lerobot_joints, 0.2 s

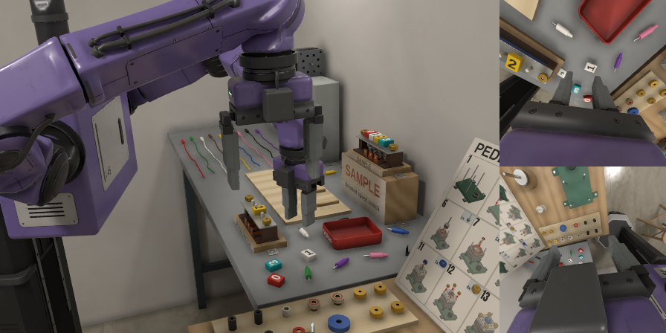R joints 157 61 44 97 72 131 -124, 450 -370 313, 0 0 -100, -97 -23 0, 94. L joints 112 2 64 77 92 87 83, 503 -52 93, 1 1 -100, 67 -74 0, 38. Torso joints 697. Base. Camera 441 -968 545, -3 94 -35, 100 1 -6
{"right_j1.pos": 157.2, "right_j2.pos": 61.3, "right_j3.pos": 44.4, "right_j4.pos": 96.7, "right_j5.pos": 71.6, "right_j6.pos": 130.6, "right_j7.pos": -124.1, "right_grip.pos": 100, "left_j1.pos": 112.1, "left_j2.pos": 1.9, "left_j3.pos": 64.0, "left_j4.pos": 77.3, "left_j5.pos": 92.3, "left_j6.pos": 86.5, "left_j7.pos": 83.1, "left_grip.pos": 41, "t1.pos": 697.0, "forward.pos": 0.0, "left.pos": 0.0, "turn_left.pos": 0.0}

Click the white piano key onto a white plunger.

{"right_j1.pos": 157.2, "right_j2.pos": 61.3, "right_j3.pos": 44.4, "right_j4.pos": 96.7, "right_j5.pos": 71.6, "right_j6.pos": 130.6, "right_j7.pos": -124.1, "right_grip.pos": 100, "left_j1.pos": 107.8, "left_j2.pos": -1.2, "left_j3.pos": 63.2, "left_j4.pos": 71.8, "left_j5.pos": 91.8, "left_j6.pos": 84.8, "left_j7.pos": 73.2, "left_grip.pos": 41, "t1.pos": 697.0, "forward.pos": -0.1, "left.pos": 0.0, "turn_left.pos": 0.0}
